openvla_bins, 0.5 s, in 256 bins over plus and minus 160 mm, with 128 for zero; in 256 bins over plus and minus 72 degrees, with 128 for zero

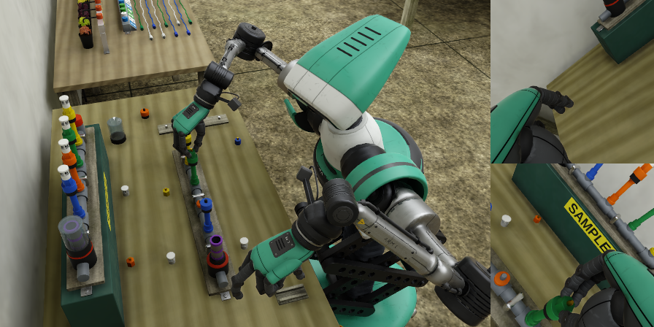R -150 -35 1291, -3 75 66, -81 37 -45, 9, tips 14 32 124, 23 58 125, 7 55 125, -10 43 56, -22 42 51. L 44 214 853, 1 75 67, 96 -18 19, 96, tips 15 12 123, 24 -105 124, 6 -106 125, -10 -40 66, -21 -39 59. Base. Camera 1001, -1 -75 -67

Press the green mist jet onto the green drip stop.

128 133 133 128 128 128 0 129 128 127 128 128 128 128 127 127 128 128 128 128 128 128 128 128 128 128 128 128 255 128 128 128 128 128 128 128 128 128 128 128 128 128 128 128 128 128 128
